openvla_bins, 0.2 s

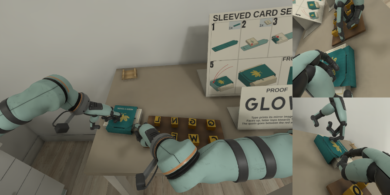R -9 136 451, -16 51 84, -37 -82 43, 0, tips 28 66 80, 24 92 102, 5 34 54. L -133 97 494, 2 73 68, -92 29 -27, 28, tips 13 -11 90, 13 -68 91, 5 -37 62. Base. Head 22 30. Camera 439, -10 -70 -70

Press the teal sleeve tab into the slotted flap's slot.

128 128 121 128 128 128 0 128 128 128 128 128 128 128 128 128 126 123 123 128 128 128 91 128 129 129 128 127 128 128 128 128 128 128 128 128 128
